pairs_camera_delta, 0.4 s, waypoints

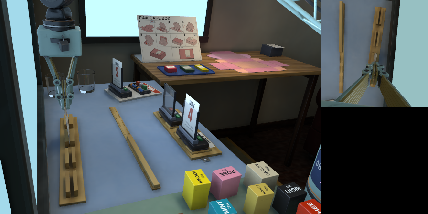R -314 -17 924, -7 91 41, -95 6 -30, 0. Base. Camera 1402, 7 -91 -41

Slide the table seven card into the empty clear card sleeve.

position x=+49 y=-92 z=-14 rotation rx=+0.1 ry=-0.5 rz=+0.0 | base forward=+0 left=+0 turn_left=+0.0
